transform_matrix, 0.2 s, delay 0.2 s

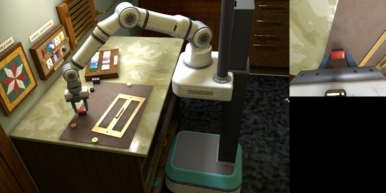R 606 385 48, 0 0 -100, -91 -41 0, 46. Base. Camera -88 1347 940, 27 -75 -60, -96 -26 -9
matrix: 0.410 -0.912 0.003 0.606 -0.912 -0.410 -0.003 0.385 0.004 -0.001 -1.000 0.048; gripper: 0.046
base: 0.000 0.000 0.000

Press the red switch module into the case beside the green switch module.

matrix: 0.401 -0.916 0.003 0.620 -0.916 -0.401 -0.003 0.329 0.004 -0.002 -1.000 0.099; gripper: 0.036
